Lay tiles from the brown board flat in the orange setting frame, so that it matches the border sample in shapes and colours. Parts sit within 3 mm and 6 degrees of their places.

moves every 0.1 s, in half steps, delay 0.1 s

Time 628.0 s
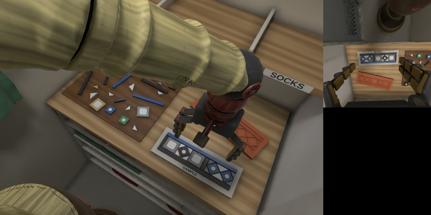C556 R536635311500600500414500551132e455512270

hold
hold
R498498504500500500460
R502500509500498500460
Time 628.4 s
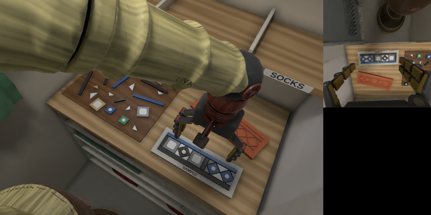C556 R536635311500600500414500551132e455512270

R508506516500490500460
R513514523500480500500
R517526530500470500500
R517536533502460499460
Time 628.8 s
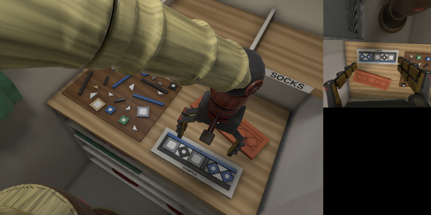C556 R539638316500600499408500539118e460515274

R517546533502448499460
R517552533502440499460
R517560533502434499460
R516568536502430499460
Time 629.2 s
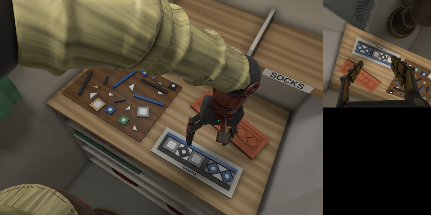C556 R543650324500600499400500496082e468521281

R513574535502428499460
R513578535502428499460
R512580534502430499460
R511578532502434499460
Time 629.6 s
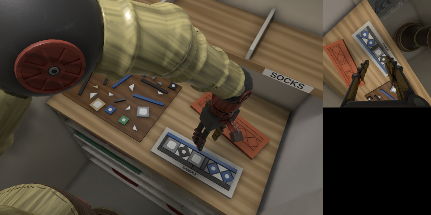C556 R547668332499600499416499446045e478531289

R511576532503442497460
R513574531503450497464
R514570530502460499500
R514564530502470499500
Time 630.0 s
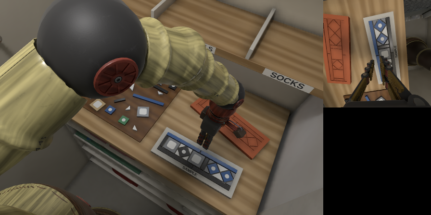C556 R550684338499600499442499419009e486542296

R514554530502484499500
R514546527502494499500
R516534526
R516524526
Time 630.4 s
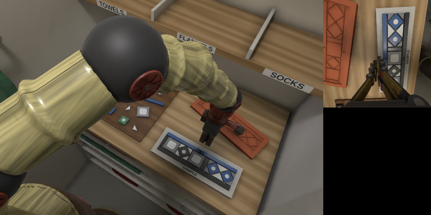C556 R554695345499600499449499414000e492552302

R513508523
R510500515
R506498511
R501504504
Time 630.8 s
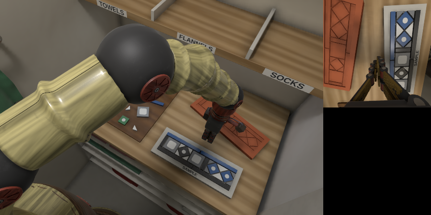C556 R557697349500600500448500414000e493556304

hold
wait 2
R497496500
hold
R497494500
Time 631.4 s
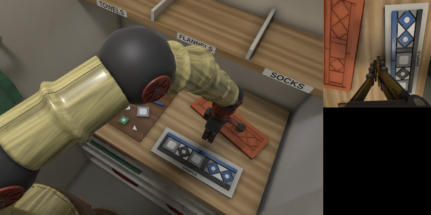C556 R557698349500600500448500414000e494556304

R496492498
hold
hold
hold
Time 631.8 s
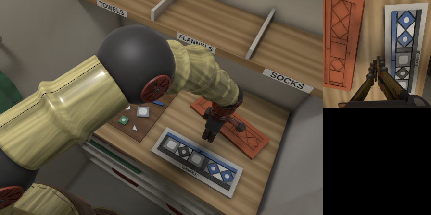C556 R556697349500600500448500414000e493556304

R495508494
R493520488
R491530489
R496528495
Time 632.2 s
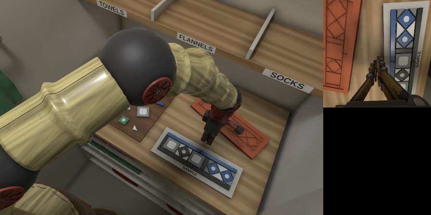C556 R556702347500600500448500414000e494558304

R497522500
R497512500
R495502494500498497500
R490498485
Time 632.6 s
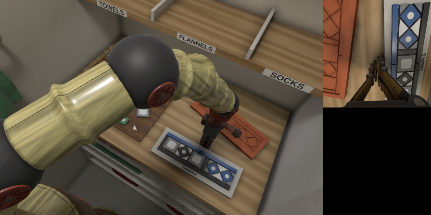C556 R556706347500600500449500414000e495560305

R489496483
R487496485
R483496476
R470498454
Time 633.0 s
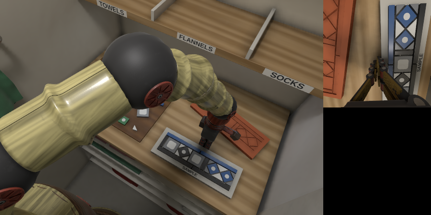C556 R554705344501600500449501414000e494557303

R458498436
R453498430
R463498445
R479498468
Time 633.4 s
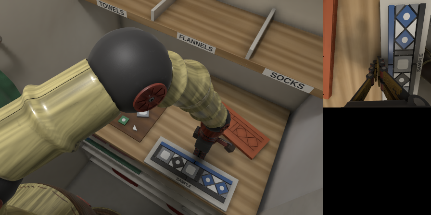C556 R546705332501600501449501414000e492552297

R492490491
R498480501
R500462503
R498450501
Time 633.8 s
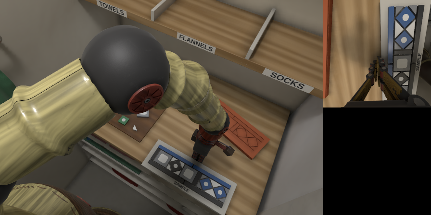C556 R546702331501600500449500414000e490549296

R497462500
hold
hold
hold
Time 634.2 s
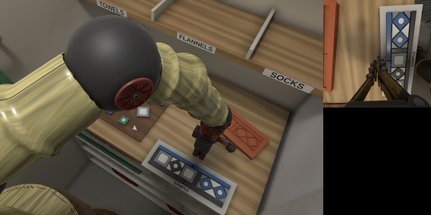C556 R546698331501600500449500414000e489547295

hold
hold
hold
hold
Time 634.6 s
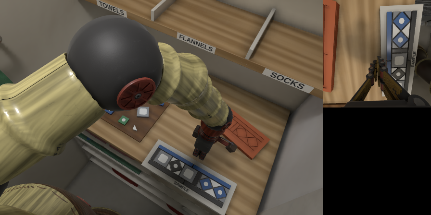C556 R546697331501600500449500414000e489546295

R497496500
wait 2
R506496511
R516498526
R534498545502500499500
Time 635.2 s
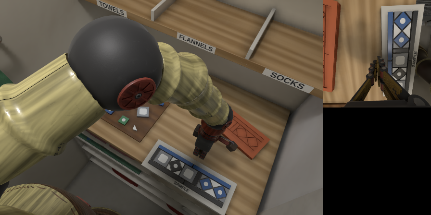C556 R548697333501600500449500414000e490548297

R548498559
R557496570506500498500
R557496572509500495500
R558494571512500493500
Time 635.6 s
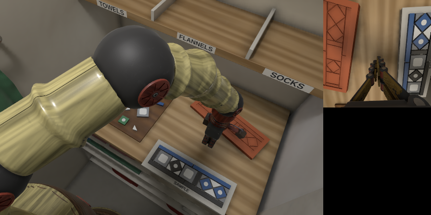C556 R559698347502600503449503414000e494556302

R558494571514500491500
R558494571515500490500
R558494571517502489500
R560492570520502486500
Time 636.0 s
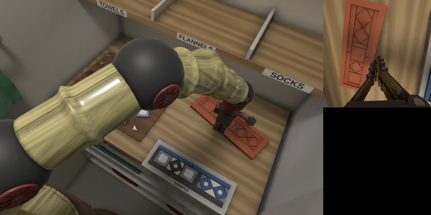C556 R572697363507599513449515415000e498564307

R559494568524500485500
R559492568529500482500
R557492567532500479500
R556492565532500479500
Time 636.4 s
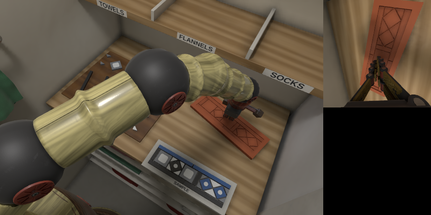C556 R585697378518593531452536420000e501570308

R555494561529500482500
R546494553526500484500
R536496541524500485500
R523494525517502489500
